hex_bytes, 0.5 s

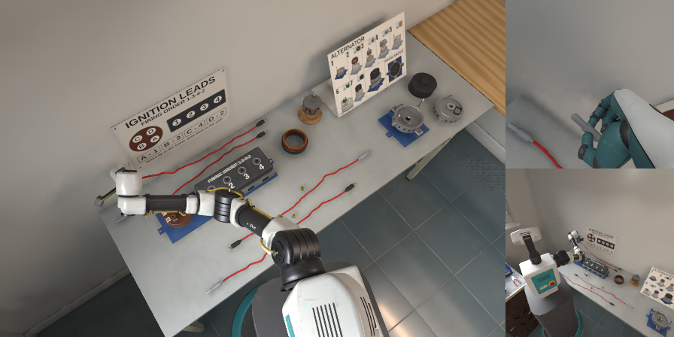R -453 1187 496, 0 100 0, -64 0 77, 0, tips 19 34 106, 19 53 109, 7 45 63, -10 43 56, -22 42 51. Base. Camera 1374, -1 90 43, 100 1 0

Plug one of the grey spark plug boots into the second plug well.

7E882350D66445765FFFF800800800800800800800800800800800800800800800800800800
